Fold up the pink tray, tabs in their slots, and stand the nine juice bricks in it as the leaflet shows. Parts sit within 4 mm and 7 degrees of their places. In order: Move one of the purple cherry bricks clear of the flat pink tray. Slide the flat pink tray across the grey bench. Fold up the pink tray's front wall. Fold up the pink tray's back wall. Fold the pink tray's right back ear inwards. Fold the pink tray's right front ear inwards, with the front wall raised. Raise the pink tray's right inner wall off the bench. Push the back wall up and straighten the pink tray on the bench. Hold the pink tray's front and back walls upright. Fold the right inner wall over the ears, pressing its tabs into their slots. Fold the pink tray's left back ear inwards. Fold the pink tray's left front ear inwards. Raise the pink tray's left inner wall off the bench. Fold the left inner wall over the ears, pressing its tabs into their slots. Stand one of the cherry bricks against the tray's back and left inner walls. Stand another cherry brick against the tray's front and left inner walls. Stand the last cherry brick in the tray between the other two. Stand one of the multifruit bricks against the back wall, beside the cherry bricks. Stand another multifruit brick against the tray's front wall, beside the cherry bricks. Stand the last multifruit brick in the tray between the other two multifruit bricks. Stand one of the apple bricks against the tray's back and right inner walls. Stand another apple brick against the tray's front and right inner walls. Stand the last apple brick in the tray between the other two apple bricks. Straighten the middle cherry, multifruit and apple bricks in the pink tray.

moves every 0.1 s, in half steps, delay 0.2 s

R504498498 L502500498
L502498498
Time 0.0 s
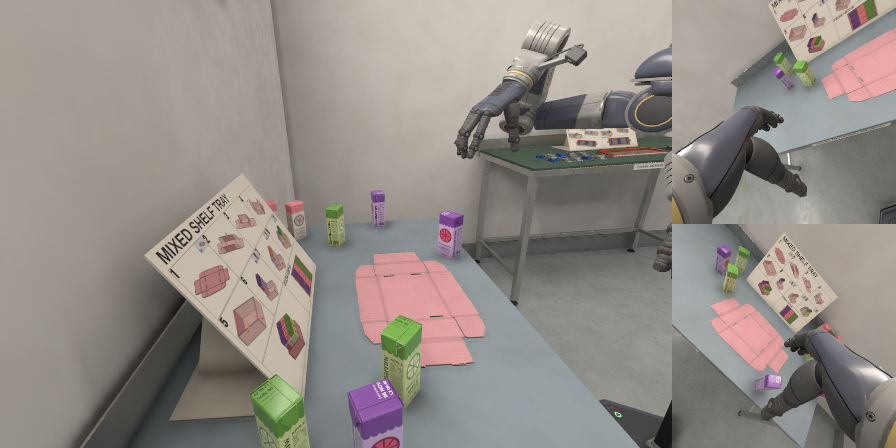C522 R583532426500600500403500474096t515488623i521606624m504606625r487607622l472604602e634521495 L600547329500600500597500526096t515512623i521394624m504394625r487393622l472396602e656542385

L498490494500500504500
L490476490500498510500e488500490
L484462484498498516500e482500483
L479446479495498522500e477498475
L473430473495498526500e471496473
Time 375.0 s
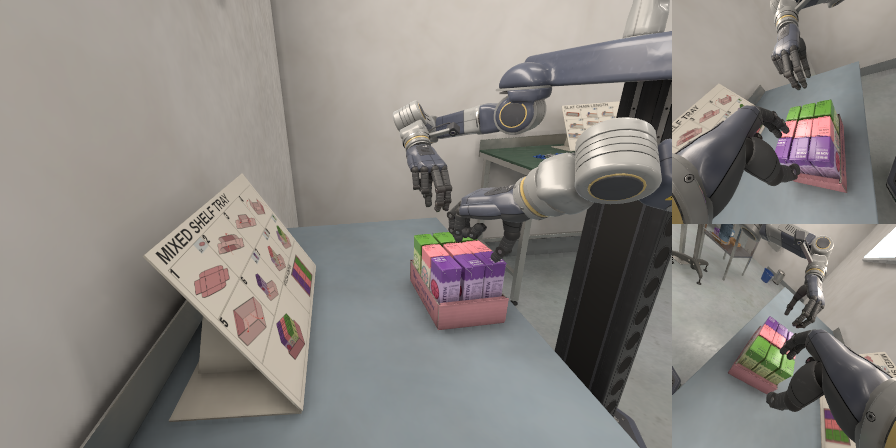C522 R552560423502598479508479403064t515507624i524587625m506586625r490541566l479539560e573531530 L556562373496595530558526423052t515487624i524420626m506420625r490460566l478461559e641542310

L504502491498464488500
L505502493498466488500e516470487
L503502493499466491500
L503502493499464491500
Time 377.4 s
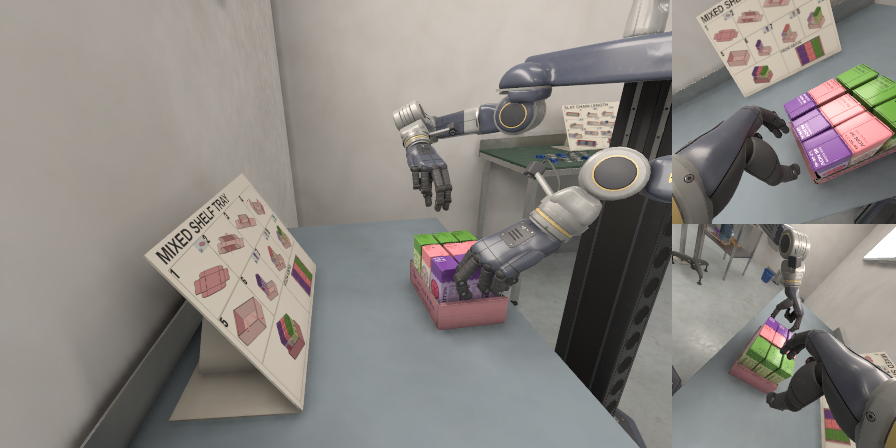C522 R552559424502598479508479402066t515507624i524587625m506587625r490541566l479539560e574531531 L558578365498597524600500508053t515488624i524419626m506419625r490460566l478461559e647531305

R510478532i499506500 L512442462
R509480530i500503499m500502500 L516440457e531470493
R509480530 L519438454e535468493
R510480528e520494515 L521438455e534474497
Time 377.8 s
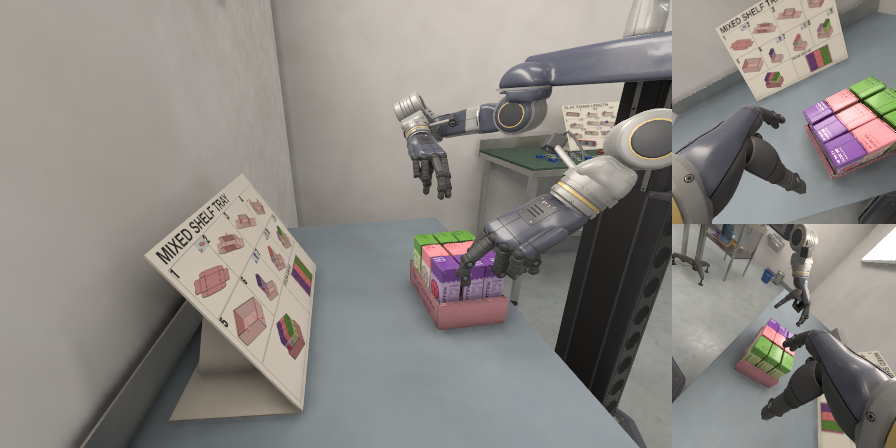C522 R554554432501598479508479403096t515488623i524604625m506606625r490541566l479539560e579530535 L559566358498597524600500508096t515511624i524395625m507396626r490460566l478461559e652525303

R508484523i500503499e517492511 L518446462e526482496
R506490518 L515456469e518484499
R505494509 L511470479
L508480486
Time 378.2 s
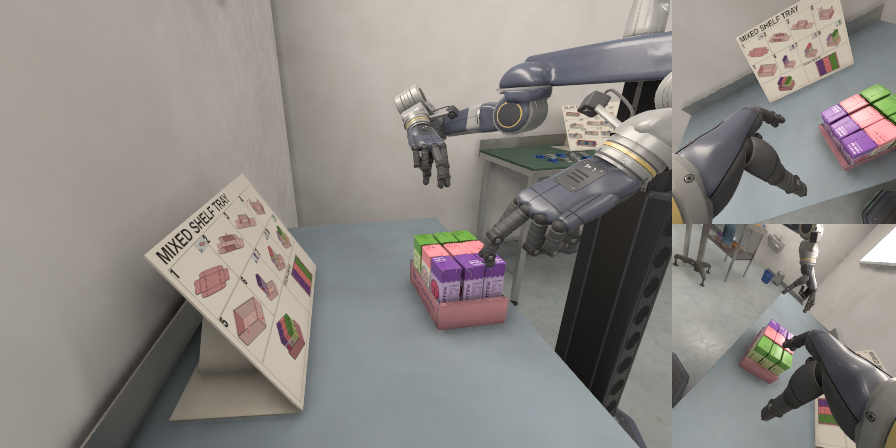C522 R555550437501598479508479403096t515488623i524603625m507607625r490541566l479539560e584529538 L563552348498597524600501508096t515512623i524396625m507394625r490460566l478461559e660519302

hold
L503498499
R502500501
hold
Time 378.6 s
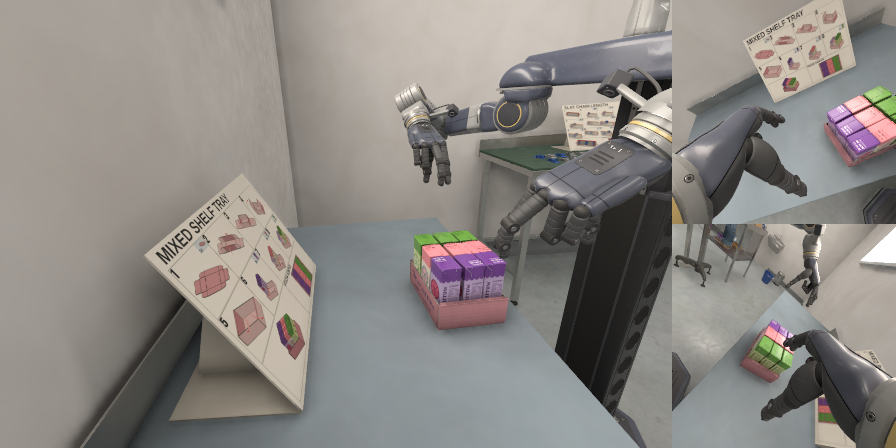C522 R556550438501598479508479403096t515488623i524605624m507607625r490541566l479539560e585529539 L565548344498597524600500508096t515512623i524396625m507394625r490460566l478461559e662517302

hold
hold
hold
hold
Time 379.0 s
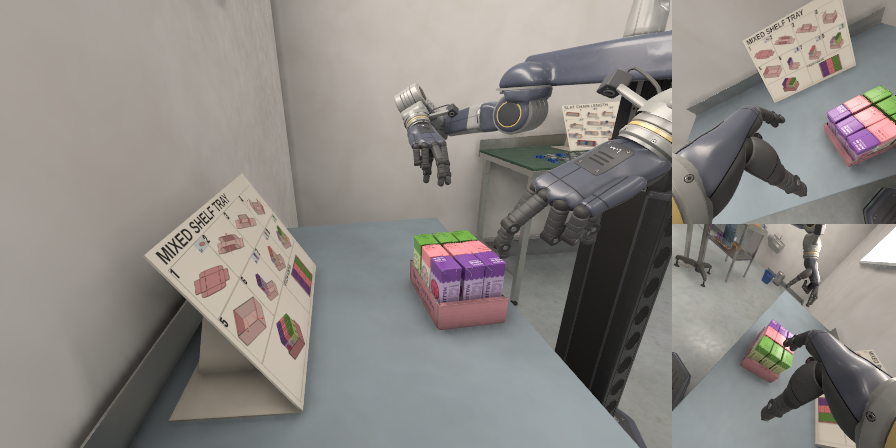C522 R556550438502598479508479403096t515488623i524605624m507607625r490541566l479539560e585529539 L565548344498597524600500508096t515512623i524396625m507394625r490460566l478461559e662517302

L502498501
hold
hold
hold
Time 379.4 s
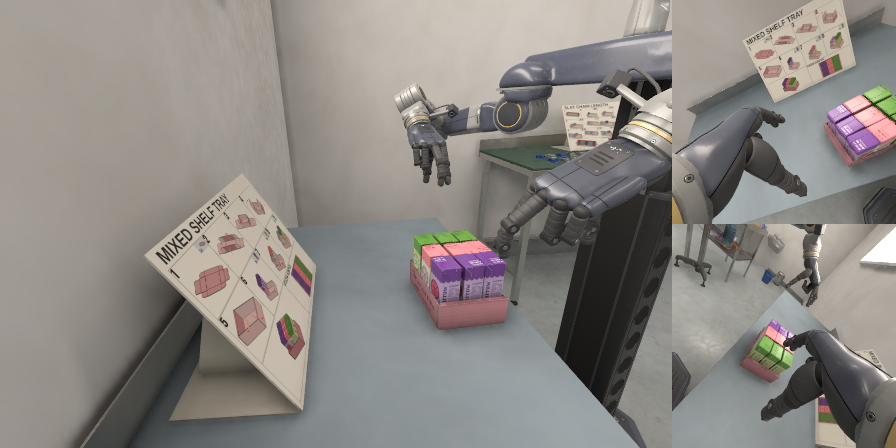C522 R556550438502598479508479403096t515488623i524605624m507607625r490541566l479539560e585529539 L565548344498597524600500508096t515512623i524396625m507394625r490460566l478461559e662517302

done
